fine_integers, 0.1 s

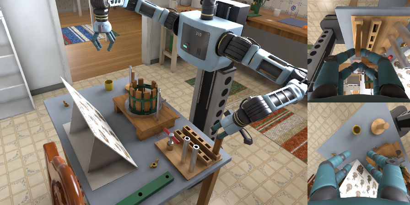R 503 -247 291, 0 0 -100, -81 59 0, 36, tips 19 -26 131, 19 26 131, -19 26 131, -19 -26 131. L 320 412 131, 0 -50 -87, 100 0 0, 6, tips 19 9 131, 19 -13 131, -19 -6 129, -19 5 128. Base. Camera 908 786 734, -47 -66 -59, -83 56 4
50340,-24667,29141,-14181,27986,-20,3568,1876,-2614,13139,1857,2574,13108,-1857,2589,13095,-1857,-2640,13108,32031,41179,13092,19270,19301,-5124,641,1879,950,13055,1857,-1311,13053,-1857,-638,12852,-1857,490,12839,0,0,0

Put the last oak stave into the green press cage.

50298,-24670,29151,-14179,27980,-4,3653,1881,-2609,13142,1857,2639,13115,-1857,2624,13127,-1857,-2630,13103,32485,38814,18112,18894,19601,-5043,0,1878,-148,12556,1857,248,12395,-1857,328,12432,-1857,-449,12353,-16,18,4
